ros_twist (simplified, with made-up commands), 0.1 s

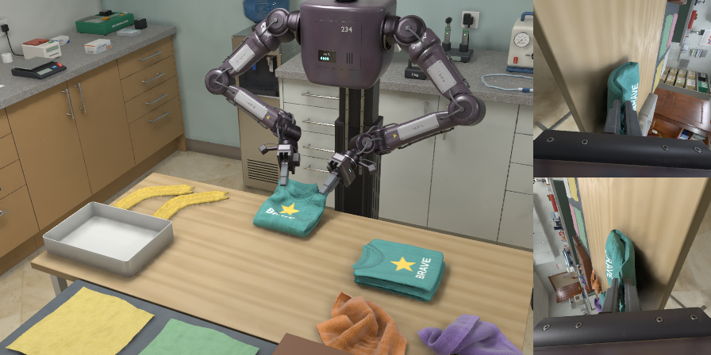R 424 -73 74, 84 27 -47, -47 -10 -88, 7. L 427 67 74, 83 -30 -47, 46 -12 88, 5. Base. Camera 1895 654 985, -78 -42 -47, -45 89 -5

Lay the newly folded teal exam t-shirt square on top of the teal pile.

right_twist: {linear: {x: 0.029, y: 0.001, z: 0.082}, angular: {x: 0.00, y: 0.32, z: 0.01}}
right_gripper: {position: 0.005}
left_twist: {linear: {x: 0.024, y: -0.005, z: 0.095}, angular: {x: -0.06, y: 0.38, z: 0.00}}
left_gripper: {position: 0.004}
cmd_vel: {linear: {x: 0.000, y: 0.000}, angular: {z: 0.00}}
